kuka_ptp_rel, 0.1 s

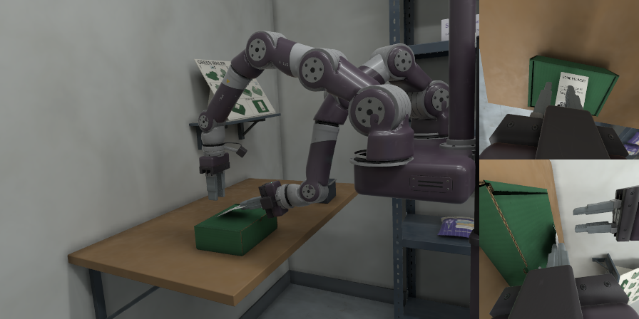R joints -55 46 58 61 50 -65 -102, 487 143 113, 96 15 -25, 25 5 97, 0. L joints 0 52 2 81 0 42 10, 559 190 150, 3 0 -100, 18 -98 0, 30. Torso joints 761. Base. Camera -232 1016 433, 63 -76 -16, -77 -63 -8

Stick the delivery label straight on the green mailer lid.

R: PTP_REL {A1 -0.17, A2 1.43, A3 -0.19, A4 -0.85, A5 0.04, A6 -0.27, A7 0.30}
R: GRIP(0.0)
L: PTP_REL {A1 -1.08, A2 1.29, A3 0.22, A4 -0.96, A5 -0.07, A6 -0.54, A7 1.13}
